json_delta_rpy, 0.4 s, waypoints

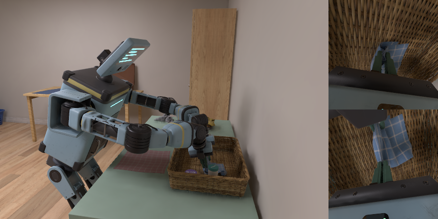R 640 -60 54, 25 25 -93, 97 -3 25, 3. L 653 37 46, 26 -15 -95, 97 0 26, 9. Base. Camera 633 -1162 622, -18 95 -25, 98 19 1

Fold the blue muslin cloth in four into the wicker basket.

{"right": {"position": {"x": -23.6, "y": 0.6, "z": -14.5}, "rotation": {"roll": 0.0, "pitch": 0.8, "yaw": 0.0}, "grip": 0.00}, "left": {"position": {"x": -17.7, "y": -0.2, "z": -6.6}, "rotation": {"roll": 0.0, "pitch": 0.7, "yaw": 0.1}, "grip": 0.05}, "base": {"forward": -0.1, "left": -0.1, "turn_left": 0.0}}
